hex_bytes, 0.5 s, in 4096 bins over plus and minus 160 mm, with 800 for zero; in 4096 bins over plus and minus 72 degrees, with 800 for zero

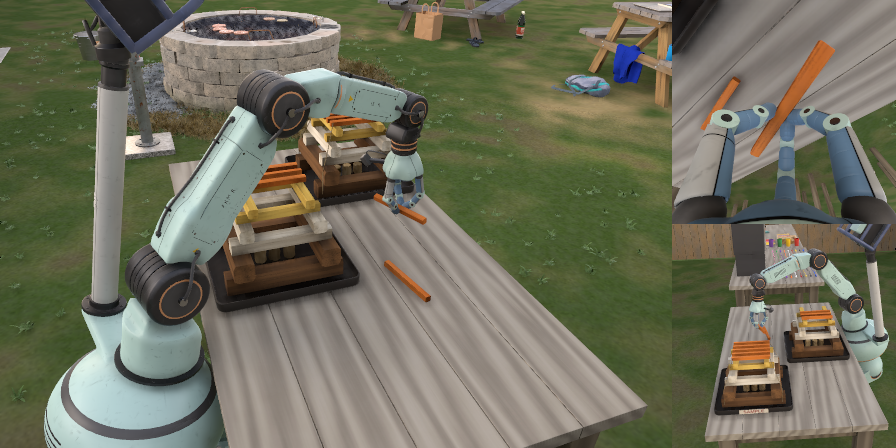R 171 639 1150, 5 100 4, 74 -6 67, 10, tips 0 -18 146, 7 8 143, -6 8 143. Base. Camera 763, 1 52 86, 100 -2 0

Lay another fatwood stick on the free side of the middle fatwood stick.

95B3DC3DA806822522FFF8007F280181E8188117E480B805800800800
